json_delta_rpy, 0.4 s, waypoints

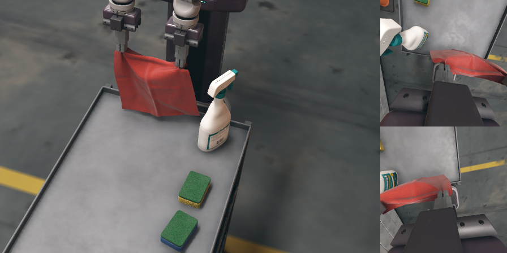R 514 -59 1056, 11 1 -99, -1 -100 -1, 2. L 514 118 1056, 13 0 -99, -1 -100 0, 2. Camera 1624 419 2096, -64 -15 -75, -29 95 6

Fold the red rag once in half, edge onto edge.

{"right": {"position": {"x": 27.7, "y": -1.1, "z": -45.6}, "grip": 0.00}, "left": {"position": {"x": 29.1, "y": 2.0, "z": -44.0}, "grip": 0.00}}
